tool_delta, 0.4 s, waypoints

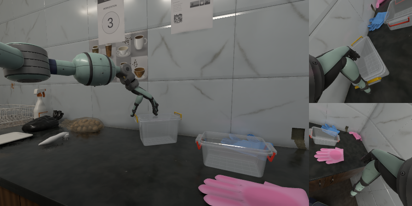R 129 -36 67, 0 100 0, 93 0 38, 96, tips 15 -12 123, 21 106 124, 4 106 125, -13 107 122. L -49 116 695, -7 99 13, -92 -2 -38, 96, tips 15 12 123, 21 -107 124, 3 -106 123, -12 -107 122. Camera 1117, 0 9 100, 100 1 0

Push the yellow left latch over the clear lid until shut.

R500500501 L504502511499500501500t500500500i501501500m502499503r500500500
